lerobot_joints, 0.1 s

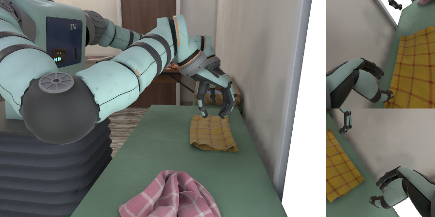R joints 60 44 -43 115 75 -107 88, 520 -104 117, 1 0 -100, 98 21 1, 27, tips 12 20 105, 18 59 106, 4 59 105. L joints 59 54 -47 102 82 -71 37, 554 148 76, 1 0 -100, -79 62 0, 40, tips 13 -13 104, 18 -66 106, 4 -66 106. Torso joints 223. Base. Camera 489 -668 297, -15 95 -29, 99 15 -1
{"right_j1.pos": 60.0, "right_j2.pos": 44.1, "right_j3.pos": -43.0, "right_j4.pos": 114.9, "right_j5.pos": 74.6, "right_j6.pos": -107.0, "right_j7.pos": 88.0, "right_grip.pos": 33, "right_thumb_x.pos": 12.3, "right_thumb_y.pos": 19.7, "right_thumb_z.pos": 104.6, "right_index_x.pos": 18.0, "right_index_y.pos": 59.3, "right_index_z.pos": 105.6, "right_middle_x.pos": 3.7, "right_middle_y.pos": 58.9, "right_middle_z.pos": 105.4, "left_j1.pos": 58.9, "left_j2.pos": 54.3, "left_j3.pos": -47.3, "left_j4.pos": 101.9, "left_j5.pos": 81.8, "left_j6.pos": -71.5, "left_j7.pos": 36.7, "left_grip.pos": 49, "left_thumb_x.pos": 12.6, "left_thumb_y.pos": -13.3, "left_thumb_z.pos": 104.4, "left_index_x.pos": 17.9, "left_index_y.pos": -65.6, "left_index_z.pos": 105.6, "left_middle_x.pos": 3.7, "left_middle_y.pos": -65.7, "left_middle_z.pos": 105.5, "t1.pos": 223.4, "forward.pos": 0.0, "left.pos": 0.0, "turn_left.pos": 0.0}

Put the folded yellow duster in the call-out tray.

{"right_j1.pos": 58.3, "right_j2.pos": 49.9, "right_j3.pos": -40.1, "right_j4.pos": 120.8, "right_j5.pos": 79.2, "right_j6.pos": -107.0, "right_j7.pos": 86.9, "right_grip.pos": 35, "right_thumb_x.pos": 12.5, "right_thumb_y.pos": 19.5, "right_thumb_z.pos": 104.6, "right_index_x.pos": 17.9, "right_index_y.pos": 59.1, "right_index_z.pos": 105.5, "right_middle_x.pos": 3.7, "right_middle_y.pos": 60.5, "right_middle_z.pos": 105.4, "left_j1.pos": 59.2, "left_j2.pos": 52.9, "left_j3.pos": -47.4, "left_j4.pos": 99.9, "left_j5.pos": 87.3, "left_j6.pos": -69.9, "left_j7.pos": 24.9, "left_grip.pos": 56, "left_thumb_x.pos": 12.6, "left_thumb_y.pos": -9.3, "left_thumb_z.pos": 104.4, "left_index_x.pos": 17.9, "left_index_y.pos": -68.6, "left_index_z.pos": 105.6, "left_middle_x.pos": 3.7, "left_middle_y.pos": -68.7, "left_middle_z.pos": 105.5, "t1.pos": 223.3, "forward.pos": 0.0, "left.pos": -0.1, "turn_left.pos": 0.0}
